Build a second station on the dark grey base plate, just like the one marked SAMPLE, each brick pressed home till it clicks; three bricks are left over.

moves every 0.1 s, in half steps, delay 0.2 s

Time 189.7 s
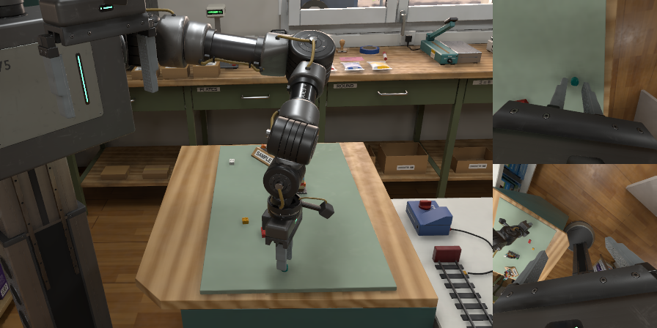C527 R455547389500600500429500429110e385470390 L515663446500600500462500407028e533565496

L500508500500500500479
hold
hold
hold
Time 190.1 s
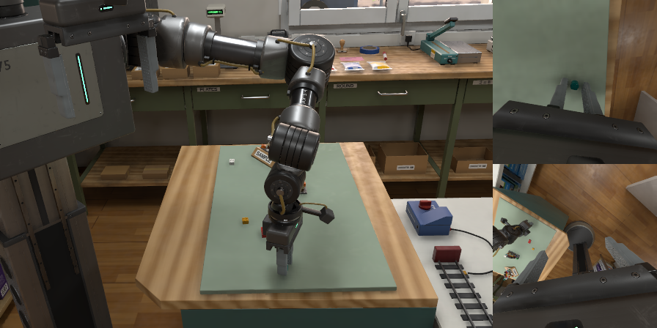C527 R455547389500600500429500429110e385470390 L515666446500600500463500407028e532567496

hold
hold
L499498502
L500484503
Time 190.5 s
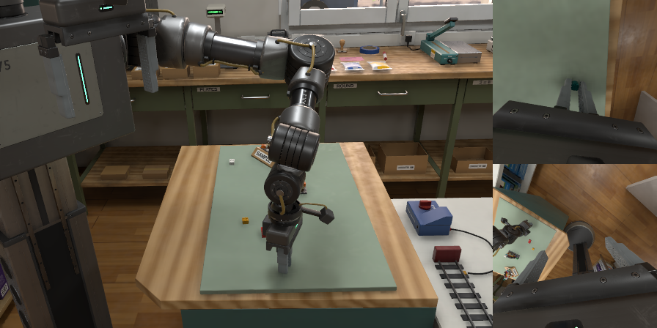C527 R455547389500600500429500429110e385470390 L515666446500600500463500407015e532567495

L501464508500498500500
L507442525500496500500
L510430547500494500500
L516430576500492500500
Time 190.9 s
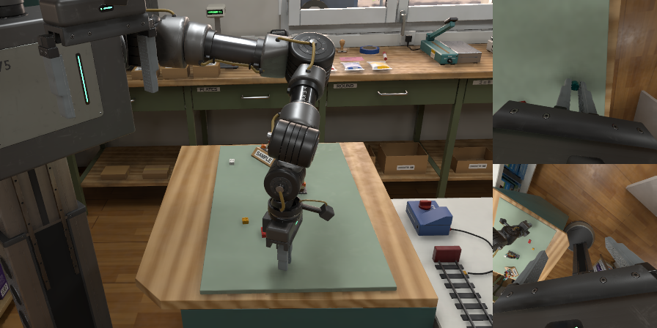C527 R455547389500600500429500429110e385470390 L516661447500600500463500407015e533563499

L520436601500488500500
L526452623500484500500e493464637
L527466635500484503500e482472646
L528484640502484501500
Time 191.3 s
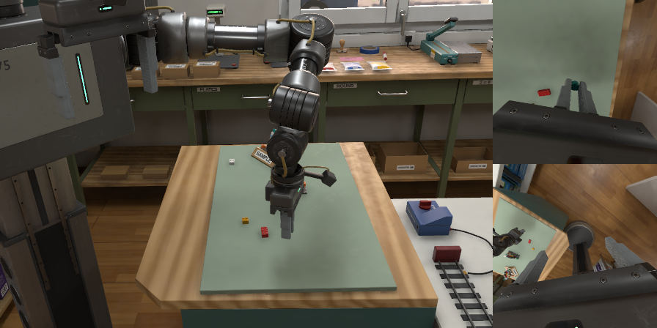C527 R455547389500600500429500429110e385470390 L518649460501600500468500405015e534557513

L528494640502484501500
L530498641500482500500
L529500639500482500500
L529500636501484498500
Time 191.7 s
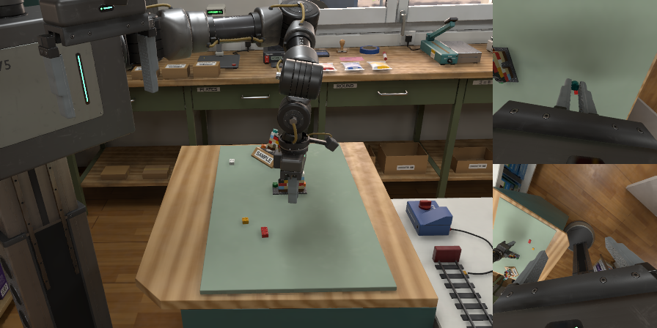C527 R455547389500600500429500429110e385470390 L524645486500600500479500402015e529553542

L527500632501484498500
L524500615500486500500
L518502593500488500500
L514506562503492500500
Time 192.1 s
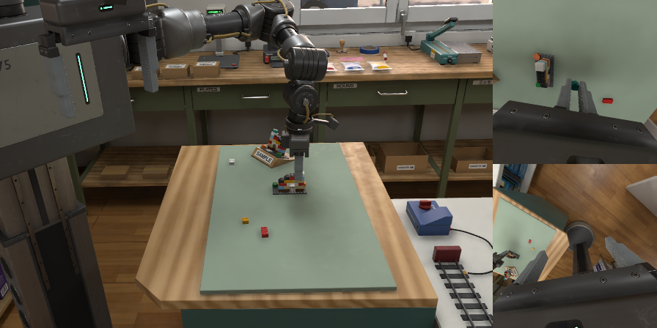C527 R455547389500600500429500429110e385470390 L530645513500600499490499400015e515555568

L509512542
L504518518
L501518506
L501514498
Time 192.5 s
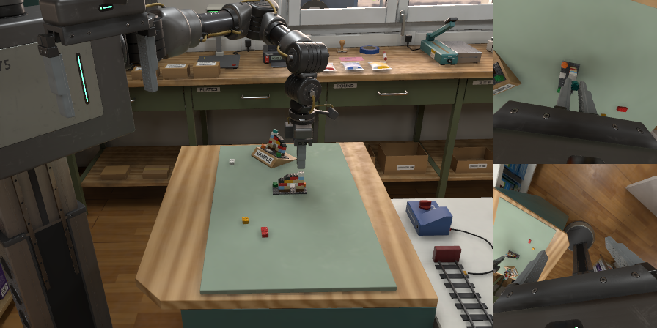C527 R455547389500600500429500429110e385470390 L534646528500600500496500400015e507555577

L501508498
hold
hold
hold
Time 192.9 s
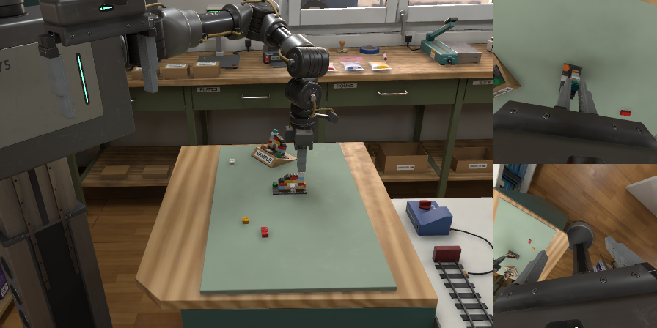C527 R455547389500600500429500429110e385470390 L534649528500600500496500400015e508555576

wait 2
L500502500498496499500
L502504501498492499500
L503508500
L501510498
L497506498
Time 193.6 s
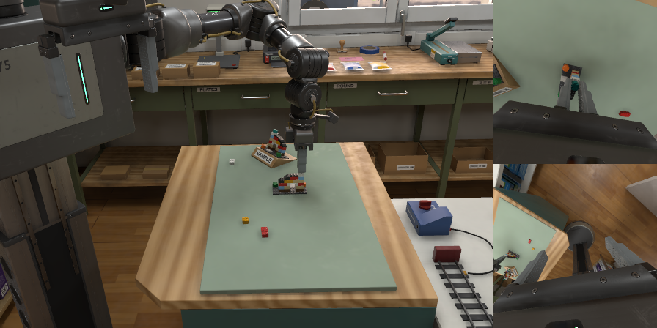C527 R455547389500600500429500429110e385470390 L534650528500600500499500400015e507555577

L494500501
L500500500
L506500502
L502500501
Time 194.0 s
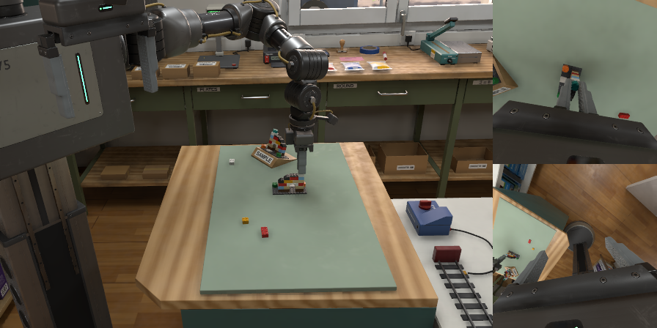C527 R455547389500600500429500429110e385470390 L534650528501600500500500400015e508555576

L496502502
L498502503
L503502502
L504506501500500503500
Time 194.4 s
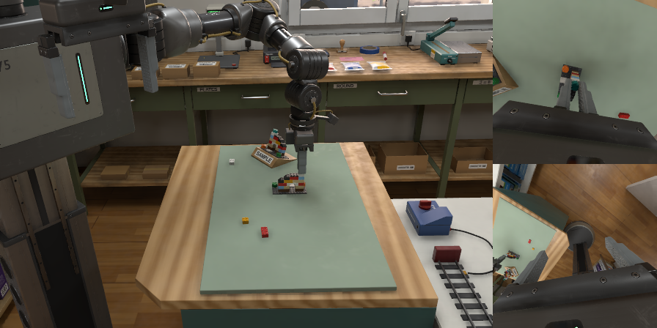C527 R455547389500600500429500429110e385470390 L534650528501600500500500400015e507555577

L501512498
L500518500
L500524500
hold
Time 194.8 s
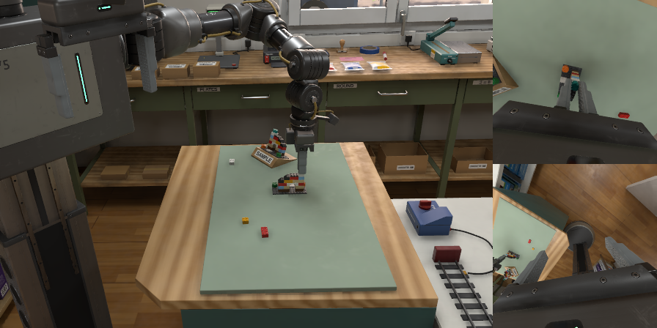C527 R454547389500600500429500429110e385470390 L534651528499600500500500400015e508555576

L500522500499500504500
hold
hold
hold
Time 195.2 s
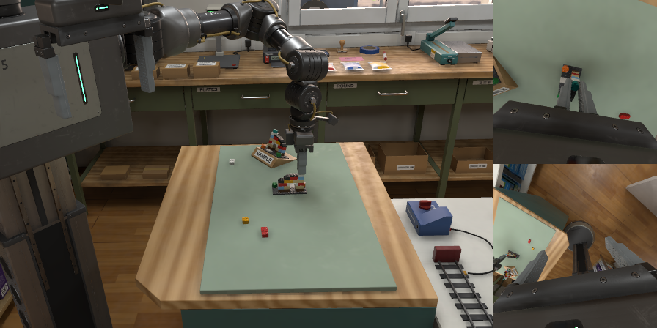C527 R454547389500600500429500429110e385470390 L534651528500600500500500400015e508555576

L500512500500500500500
L500502500500500497514
L500500500500500497507
hold
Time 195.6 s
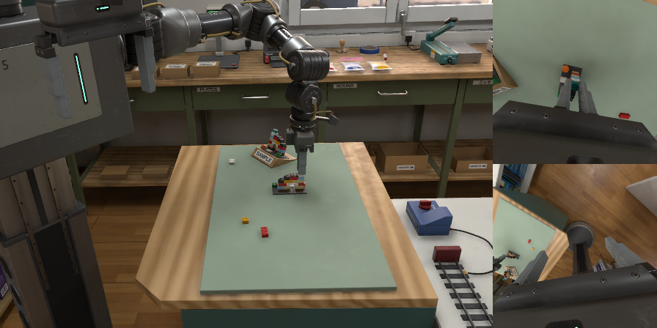C527 R454547389500600500429500429110e385470390 L534651528500600500500500400015e508555576

hold
hold
hold
L500494500499500502538
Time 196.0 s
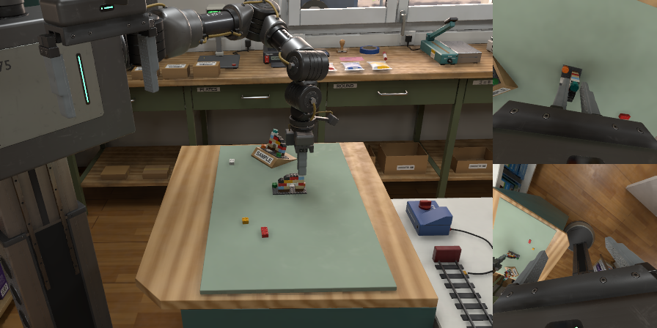C527 R455547389500600500429500429110e385470390 L534651528501600500500500400022e508555576

L500472497
L498446493
L489440477
L479452457
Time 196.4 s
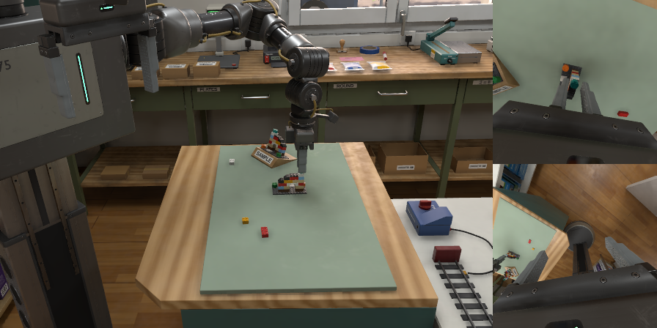C527 R455547389500600500429500429110e385470390 L534648528500600499500499400031e507555577

L469474430
L462490410502500501500
Re498500499 L457500394e567492420
L453500388
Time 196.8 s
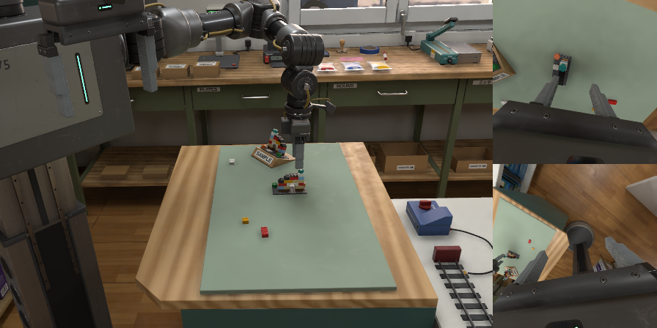C527 R455547389500600500429500429110e385470390 L529639519500600499500499400060e509554575

L456498398
L459500418
L471500441
L482500464
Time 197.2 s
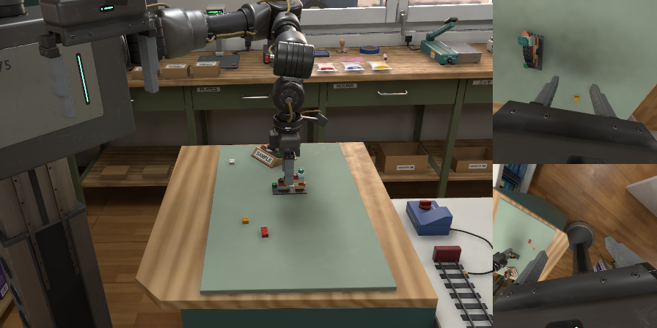C527 R455547389500600500429500429110e385470390 L521640498500600500500500400060e522553558

Re498500499 L493500485e509492482
hold
hold
hold
